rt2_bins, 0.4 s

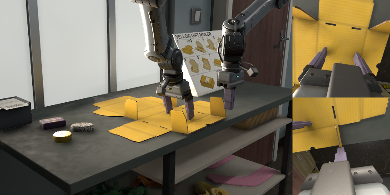R 84 -19 53, 0 0 -100, 18 -98 0, 0. L 211 93 18, 4 -29 -96, -99 -15 0, 88. Base. Camera -664 906 384, 77 -58 -25, -60 -80 1

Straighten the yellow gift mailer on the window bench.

0 143 131 139 128 128 128 254 128 128 128 128 128 129 17 128 128 128
